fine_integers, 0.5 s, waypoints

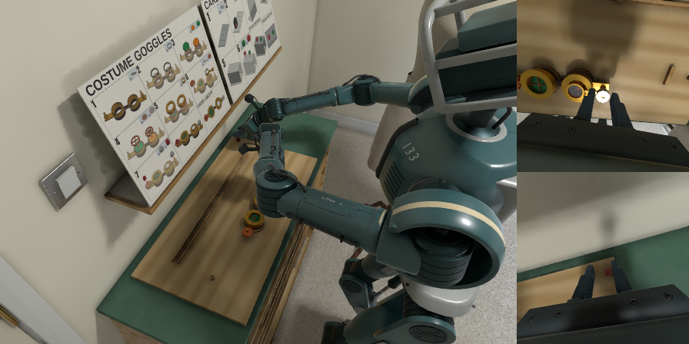R 671 -314 63, 71 -4 -70, -5 -100 0, 31. L 461 -99 70, -2 1 -100, -13 -99 -1, 28. Base. Camera 196 625 911, 27 -65 -71, -92 -39 0
67122,-31436,6250,28738,-772,12100,3087,46098,-9906,6967,-31269,2076,301,2760,0,0,0

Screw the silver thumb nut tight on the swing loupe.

67123,-31432,6251,28746,-782,12073,3087,46087,-10125,6967,-31207,3859,356,1572,-9,2,1
